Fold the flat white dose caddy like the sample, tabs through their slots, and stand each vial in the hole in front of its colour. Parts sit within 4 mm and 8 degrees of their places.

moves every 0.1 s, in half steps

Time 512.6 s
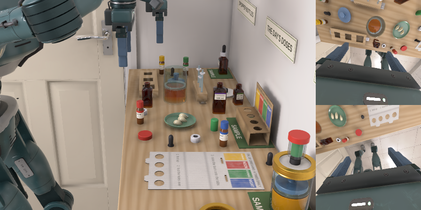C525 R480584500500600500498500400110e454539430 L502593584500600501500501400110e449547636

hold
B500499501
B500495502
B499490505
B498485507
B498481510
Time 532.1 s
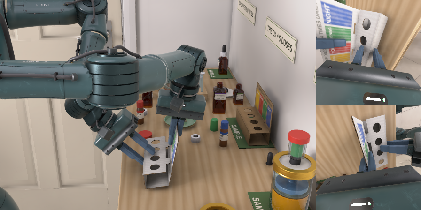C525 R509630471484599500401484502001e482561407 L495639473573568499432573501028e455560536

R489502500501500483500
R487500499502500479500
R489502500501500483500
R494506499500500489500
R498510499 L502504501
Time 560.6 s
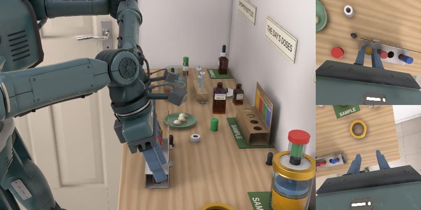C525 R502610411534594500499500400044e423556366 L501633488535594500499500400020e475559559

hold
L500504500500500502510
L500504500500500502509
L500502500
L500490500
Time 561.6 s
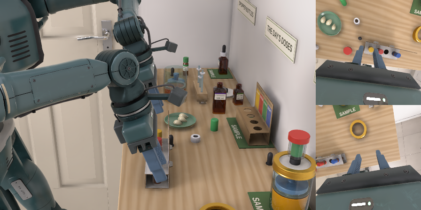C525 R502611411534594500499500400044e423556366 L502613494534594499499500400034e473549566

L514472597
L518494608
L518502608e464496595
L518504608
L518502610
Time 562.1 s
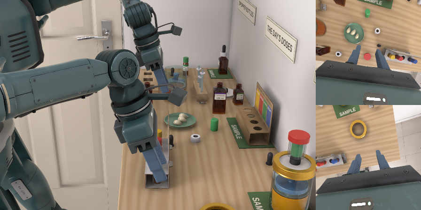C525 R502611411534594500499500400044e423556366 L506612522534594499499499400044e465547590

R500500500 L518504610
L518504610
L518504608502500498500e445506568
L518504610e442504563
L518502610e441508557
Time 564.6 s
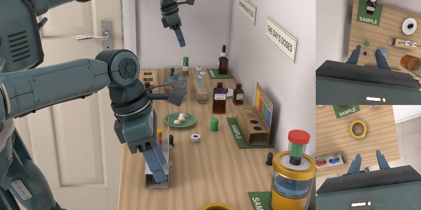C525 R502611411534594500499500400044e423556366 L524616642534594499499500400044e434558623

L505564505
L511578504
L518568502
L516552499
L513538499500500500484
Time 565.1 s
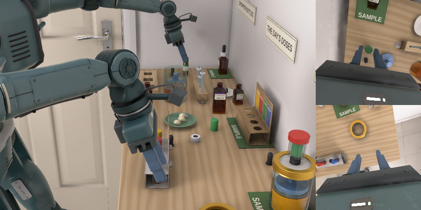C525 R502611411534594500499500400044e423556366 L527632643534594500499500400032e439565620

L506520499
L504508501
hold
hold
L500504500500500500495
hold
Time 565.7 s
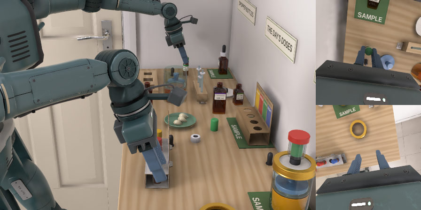C525 R502611411534594500499500400044e423556366 L528634643534594500499500400020e441566619

hold
L500458500
L500410500e487458512
L500380500e488446508
L498384498e489454504
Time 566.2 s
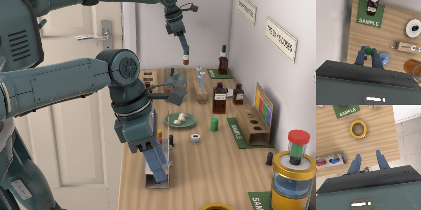C525 R502610411534594500499500400044e423556366 L528619643534594500499500400020e439559620

L498388491e491458502
L497396477e489458502
L490430441
L485466407
L482492390
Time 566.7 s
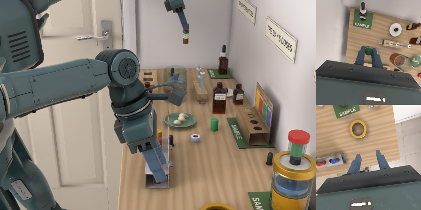C525 R502611411534594500499500400044e423556366 L526598631534594500499500400020e434551623

L483500386
L483502386
L481500384e498490500
L481500384e509486494
L481500386e514486491
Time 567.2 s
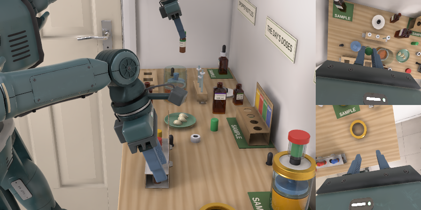C525 R502611411534594500499500400044e423556366 L522598602534594500500501400020e432549623

L483500386
L481500386
L481502386
L481502386
L483500386e544480466
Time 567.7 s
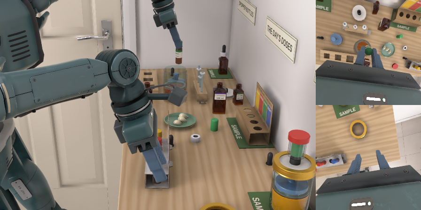C525 R502611411534594499499500400044e423556366 L517598572535594501500501400020e440547618

L483500386498500502500e547476459
L481500386e551478451
L481500388e552480446
L481498388
L481500386
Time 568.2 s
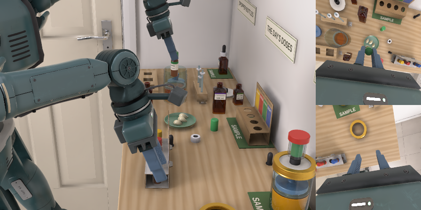C525 R502611411534594499499500400044e423556366 L513597542534594500500500400020e453541605

L481502386
L481500386e550484418
L481500386e545482413
L481500386e540486408
L481500386e535492403
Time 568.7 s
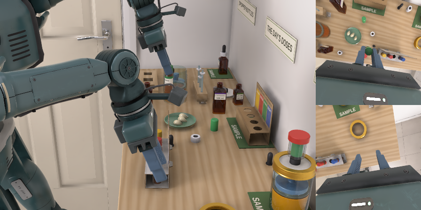C525 R502611411534594499499500400044e423556366 L508598512534594500500500400020e466537583

L483500386e529494402
L481498386e523496399
L481500388e515498397
L481500388500502500500e508502395
L482504390e501506396
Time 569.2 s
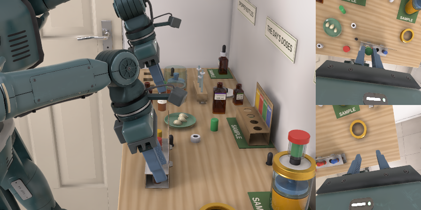C525 R502611411534594499499500400044e423556366 L503598483534594500500500400020e471536555

L484528409
L490556432
L495582464
L499590487
L500576502
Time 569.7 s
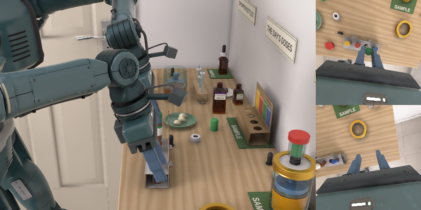C525 R502611411534594500499500400044e423556366 L501613467534594500499500400020e472545540

L500552502e503520496
L500524500
hold
hold
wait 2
L502498502
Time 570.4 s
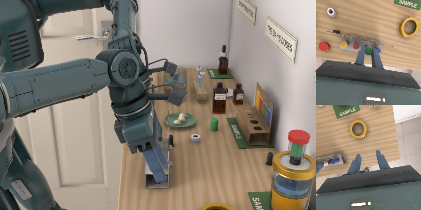C525 R502611411534594500499500400044e423556366 L501620468534594500499500400020e473548539

hold
hold
hold
L500510500
L500522502
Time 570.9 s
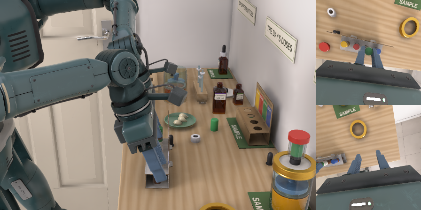C525 R502611411534594500499500400044e423556366 L501621468534594500499500400020e473549540

L500530502
L500532500
L500540498
L500548500
L500542502
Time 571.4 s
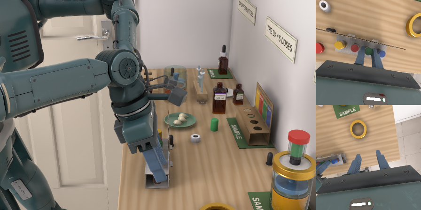C525 R502611411534594500499500400044e423556366 L501631468534594500499500400020e473554538

L500528500
L500514500
hold
L500504500
L500504500500500502500
hold
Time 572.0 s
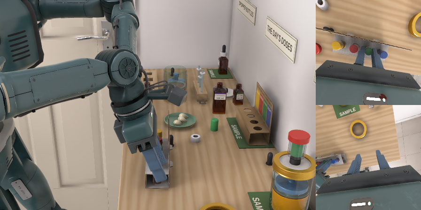C525 R502611411534594500499500400044e423556366 L501633468535594500499500400020e473556538

L500504500500500502510
L500504500500500500509
L500500500
hold
L500490500
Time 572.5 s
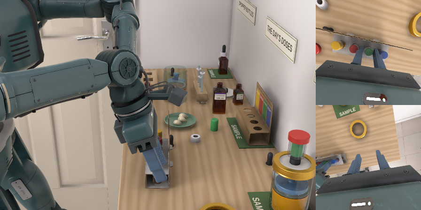C525 R502611411534594500499500400044e423556366 L501633468535594500499500400029e473557538

L500462500e499476504
L500430502e498456510
L492414509e498448520
L484416519500500502521e498448530
L470430535e497450542
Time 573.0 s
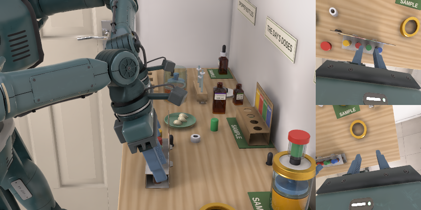C525 R502610411534594500499500400044e423556366 L500619469535594500499500400030e473546542

L457446550
L449458559
L449464557
L467480538
hold
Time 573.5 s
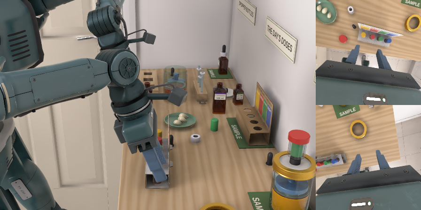C525 R502611411534594500499500400044e423556366 L488606483534594499499499400050e472538556

hold
hold
hold
hold
hold
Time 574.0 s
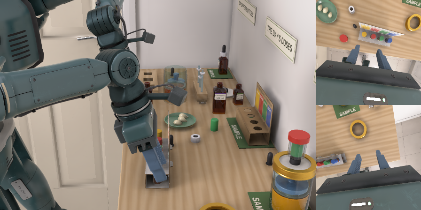C525 R502611411534594500499500400044e423556366 L488606483534594499499500400050e472538556

hold
hold
hold
hold
hold
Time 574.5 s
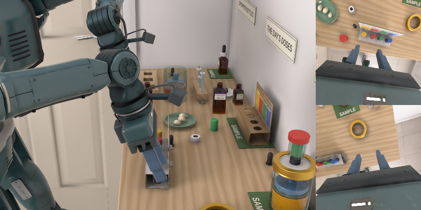C525 R502611411534594500499500400044e423556366 L488606483534594499499500400050e472538556

done
